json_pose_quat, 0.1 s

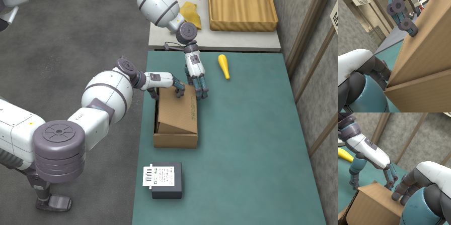R 729 34 151, 23 12 -97, 96 13 24, 69, tips 22 11 153, 30 100 154, 6 102 154. L 852 122 70, 12 -29 -95, -35 88 -31, 80, tips 21 -7 153, 30 -107 154, 6 -108 154. Base. Camera 750 -792 1168, -1 58 -81, 100 2 0
{"right": {"position": [0.729, 0.034, 0.151], "rotation": [0.049, 0.647, 0.751, 0.120], "gripper": 0.069, "thumb": [0.022, 0.011, 0.153], "index": [0.030, 0.100, 0.154], "middle": [0.006, 0.102, 0.154]}, "left": {"position": [0.852, 0.122, 0.070], "rotation": [0.030, -0.187, 0.970, -0.155], "gripper": 0.080, "thumb": [0.021, -0.007, 0.153], "index": [0.030, -0.107, 0.154], "middle": [0.006, -0.108, 0.154]}, "base": [0.000, 0.000, 0.000]}

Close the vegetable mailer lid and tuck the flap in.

{"right": {"position": [0.725, 0.033, 0.144], "rotation": [0.070, 0.643, 0.750, 0.139], "gripper": 0.054, "thumb": [0.021, 0.017, 0.153], "index": [0.030, 0.098, 0.154], "middle": [0.006, 0.099, 0.154]}, "left": {"rotation": [0.031, -0.183, 0.970, -0.156], "gripper": 0.079, "index": [0.031, -0.106, 0.154]}}
